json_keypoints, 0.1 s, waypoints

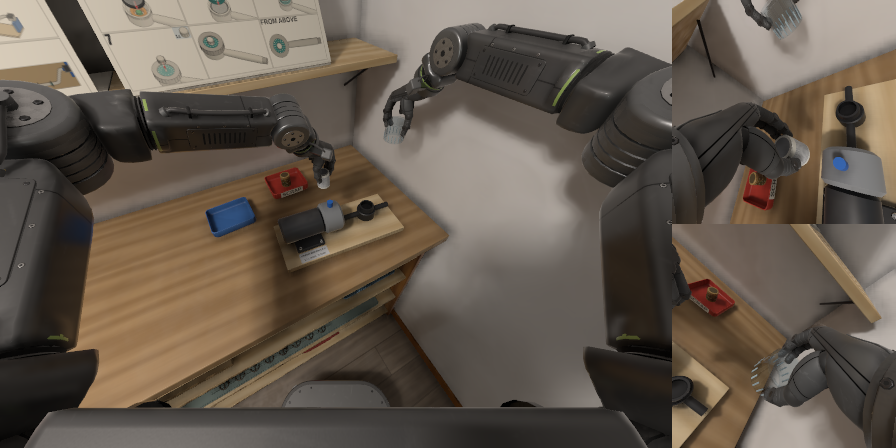R 689 -155 260, 0 0 -100, 88 47 -1, 45, tips 13 10 104, 20 68 105, 6 67 105, -9 36 47, -18 35 42. L 600 31 177, 0 0 -100, -89 46 1, 26, tips 13 -18 104, 20 -57 105, 5 -58 105, -8 -35 47, -18 -35 43. Base. Head 0 50. Camera 132 0 545, 64 0 -77, 0 -100 0
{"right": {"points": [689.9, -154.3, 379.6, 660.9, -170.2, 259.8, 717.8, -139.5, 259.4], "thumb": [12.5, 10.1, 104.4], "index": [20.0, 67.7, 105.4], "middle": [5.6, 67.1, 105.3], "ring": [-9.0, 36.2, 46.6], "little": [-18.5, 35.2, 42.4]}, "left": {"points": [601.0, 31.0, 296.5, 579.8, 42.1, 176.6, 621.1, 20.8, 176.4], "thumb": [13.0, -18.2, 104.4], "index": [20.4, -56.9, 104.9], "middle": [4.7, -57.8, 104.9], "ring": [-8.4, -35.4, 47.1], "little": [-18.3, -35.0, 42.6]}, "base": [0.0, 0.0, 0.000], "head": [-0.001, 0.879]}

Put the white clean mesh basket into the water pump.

{"right": {"points": [690.1, -154.2, 379.9, 667.6, -166.5, 260.0, 711.2, -142.7, 259.7], "thumb": [15.5, 34.1, 100.4], "index": [18.0, 54.7, 103.4], "middle": [5.1, 54.9, 102.3], "ring": [-9.2, 36.4, 46.3], "little": [-17.9, 34.2, 43.2]}, "left": {"points": [598.9, -80.2, 277.5, 587.1, -70.1, 157.5, 611.8, -89.9, 157.6], "thumb": [13.8, -31.0, 101.6], "index": [19.4, -52.1, 103.5], "middle": [4.5, -51.2, 102.5], "ring": [-8.5, -35.6, 47.0], "little": [-17.7, -34.1, 43.3]}, "base": [0.1, -0.1, 0.000], "head": [-0.005, 0.879]}
